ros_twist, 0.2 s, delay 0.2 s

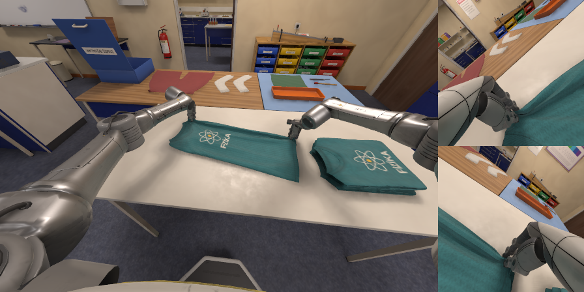R 778 -337 828, 0 0 -100, 98 -19 0, 0, tips 17 43 134, 26 54 136, 4 54 135, -11 51 132. L 890 252 828, -1 0 -100, -98 19 1, 0, tips 17 -40 134, 26 -55 136, 7 -55 137, -11 -52 132. Base. Head 6 46. Camera 137 7 1380, 69 7 -72, 10 -100 0

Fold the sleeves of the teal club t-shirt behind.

right_twist: {linear: {x: 0.000, y: 0.000, z: 0.000}, angular: {x: 0.00, y: 0.00, z: 0.00}}
right_gripper: {position: 0.036}
right_thumb: {thumb_x: -0.014, thumb_y: -0.128, thumb_z: 0.022}
right_index: {index_x: 0.004, index_y: 0.091, index_z: 0.002}
right_middle: {middle_x: 0.002, middle_y: 0.074, middle_z: 0.002}
right_ring: {ring_x: 0.000, ring_y: 0.056, ring_z: -0.004}
left_twist: {linear: {x: 0.000, y: 0.000, z: 0.000}, angular: {x: 0.00, y: 0.00, z: 0.00}}
left_gripper: {position: 0.037}
left_thumb: {thumb_x: -0.016, thumb_y: 0.123, thumb_z: 0.024}
left_index: {index_x: 0.004, index_y: -0.102, index_z: 0.008}
left_middle: {middle_x: -0.001, middle_y: -0.082, middle_z: 0.004}
left_ring: {ring_x: 0.001, ring_y: -0.045, ring_z: -0.003}
cmd_vel: {linear: {x: 0.000, y: 0.000}, angular: {z: 0.00}}
head: {pan: 0.00, tilt: 0.00}
